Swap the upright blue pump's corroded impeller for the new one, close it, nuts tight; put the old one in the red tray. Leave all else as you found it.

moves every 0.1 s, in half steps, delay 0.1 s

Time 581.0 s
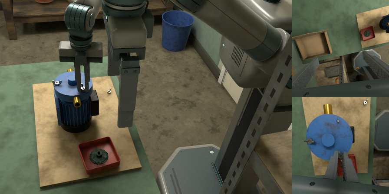C541 R466680462500600500600500507013e496599540 L499598364500600500480500598128e533569432

R502504504500534500500
R504504502500534500500e506486485
R504504502500534500500e524446467
R502504502500526500500e528440463
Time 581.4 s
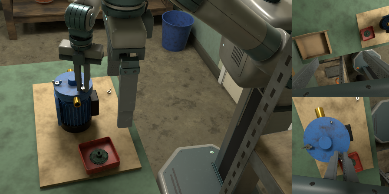C541 R466680462500600500599500488013e497598540 L499598364500600500480500598128e533569432

R502504504500516500527
hold
hold
hold
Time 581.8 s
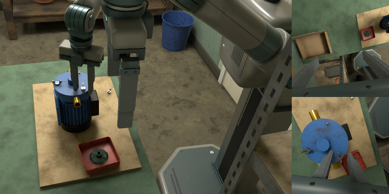C541 R466681462500600500598500479040e500589537 L499598364500600500480500598128e533569432

hold
R502496502
hold
hold
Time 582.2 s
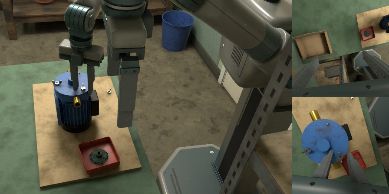C541 R466681462500600500598500479040e501589537 L499598364500600500480500598128e533569432

hold
R502498502500450502500
R502498504500400502500
R502498504500360500500
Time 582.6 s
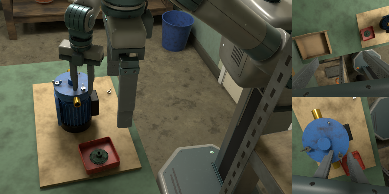C541 R466681461500600500600500491040e501589536 L499598364500600500480500598128e533569432

R502498504500346500500
R502498502500344500500
R502498502500346500500
R502498502500348500500
